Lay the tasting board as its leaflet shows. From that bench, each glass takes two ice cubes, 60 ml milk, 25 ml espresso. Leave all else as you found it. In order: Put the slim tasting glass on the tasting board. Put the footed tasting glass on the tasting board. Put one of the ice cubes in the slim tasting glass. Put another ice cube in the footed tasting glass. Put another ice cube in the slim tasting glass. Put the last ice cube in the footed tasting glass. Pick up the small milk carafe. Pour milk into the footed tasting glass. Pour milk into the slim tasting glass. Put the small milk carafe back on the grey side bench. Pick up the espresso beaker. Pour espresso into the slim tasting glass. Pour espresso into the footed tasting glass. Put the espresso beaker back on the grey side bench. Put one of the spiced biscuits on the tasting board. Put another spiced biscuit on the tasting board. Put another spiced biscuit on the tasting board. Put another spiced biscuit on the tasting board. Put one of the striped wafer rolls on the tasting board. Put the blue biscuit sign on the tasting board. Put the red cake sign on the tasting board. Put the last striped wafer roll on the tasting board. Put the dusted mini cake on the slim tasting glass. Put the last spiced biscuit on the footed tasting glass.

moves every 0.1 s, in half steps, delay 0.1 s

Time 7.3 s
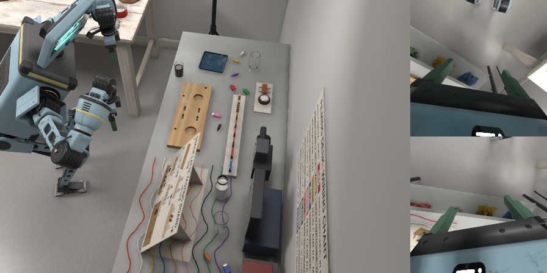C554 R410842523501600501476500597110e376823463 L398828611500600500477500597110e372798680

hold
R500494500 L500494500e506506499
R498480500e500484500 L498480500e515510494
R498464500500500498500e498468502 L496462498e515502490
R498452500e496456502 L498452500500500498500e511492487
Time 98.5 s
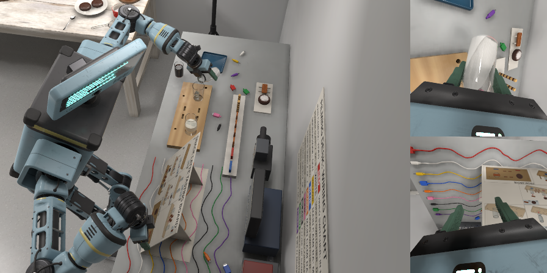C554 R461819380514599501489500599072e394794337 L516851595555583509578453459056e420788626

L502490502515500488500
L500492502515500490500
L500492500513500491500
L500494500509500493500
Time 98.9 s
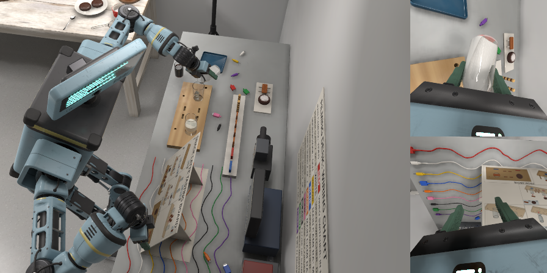C554 R461819380514599501489500599072e394794337 L517849596562577518574451454056e420788626

L502496500
L500498500502500496500
L500496500504500496500
hold
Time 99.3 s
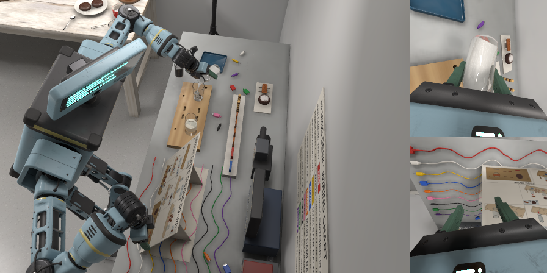C554 R461819380514599501489500599072e394794337 L517848596564574520572450452056e420788626

L500496500504500498500
L500496500504500496500
L500496500504500496500
L500496502504500496500
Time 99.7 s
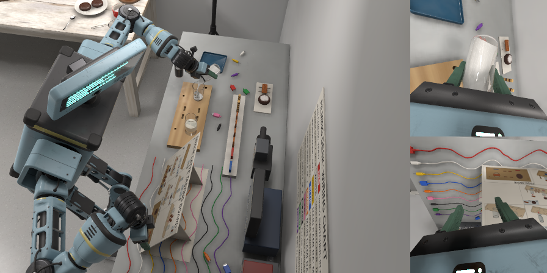C554 R461819380514599501489500599072e394794337 L517848596566572522571450451056e420788626

hold
L500496500502500498500
L500496500504500496500
L500496500504500496500
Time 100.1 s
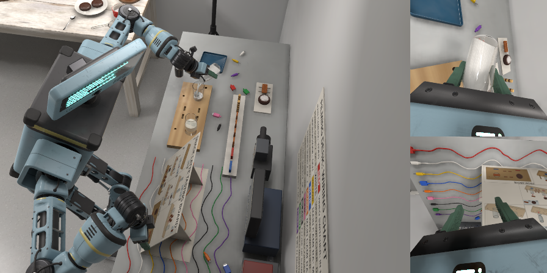C554 R461819380514599501489500599072e394794337 L517847596567570524570450450056e420788626

L498496498504500496500
L500494498
L500496500502500498500
L500496502504500496500
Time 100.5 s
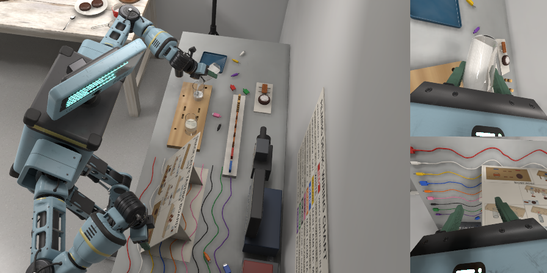C554 R461819380514599501489500599072e394794337 L517846596569568526569450448056e420788626

L500496500504500496500
hold
L500498500
hold
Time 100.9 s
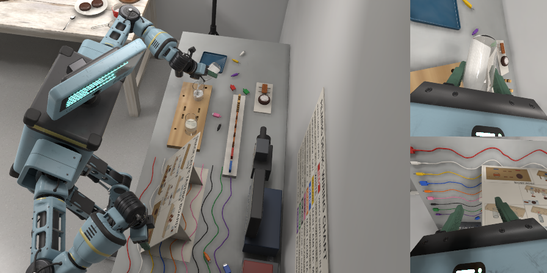C554 R461819380514599501489500599072e394794337 L517846596570566527569450447056e420788626

hold
hold
hold
hold
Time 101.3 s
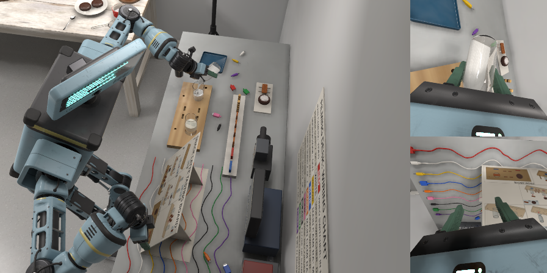C554 R461819380514599501489500599072e394794337 L517846596570566527569450447056e420788626

hold
hold
hold
L498504500496500504500
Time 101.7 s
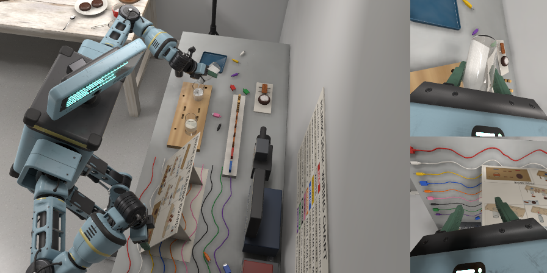C554 R461819380514599501489500599072e394794337 L517846596570566527569450447056e420788626

L498508500491500507500
L500510500485500512500
L498514498478500518500
L496516496471500523500
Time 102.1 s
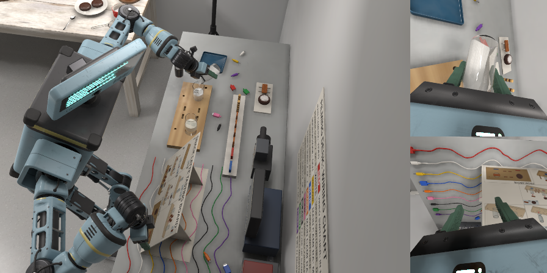C554 R461819380514599501489500599072e394794337 L517848596565573521572450452056e420788626

L495514493467500525500
L497506494463500528500
L496500496458500534500
L495494493454500537500
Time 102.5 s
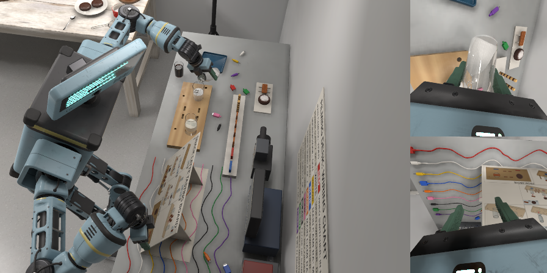C554 R460819380514599501489500599072e394794337 L516851595547588500582456464056e420788626

L493494489452500537500
L491494489450498539500
L491494489450498539500
L493490489450500539500e554510482
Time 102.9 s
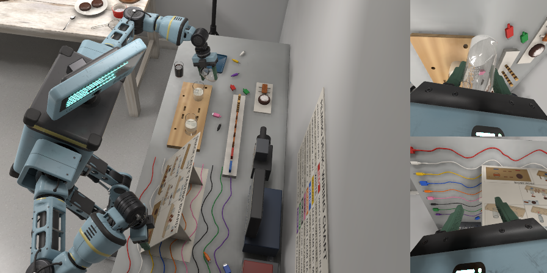C554 R461819380514599501489500599072e394794337 L515849594521592467593471478056e426789624

L493488489450500539500e557508478
L495486489454500535500
L497486494461500530500
L498488498469500523500
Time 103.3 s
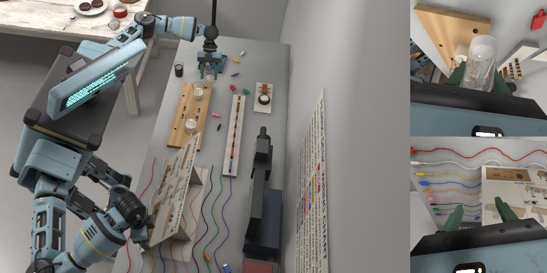C554 R461819380514599501489500599072e394794337 L513847591496577436598492484056e438792619

L498492500480500516500
L498494498491500509500
hold
hold
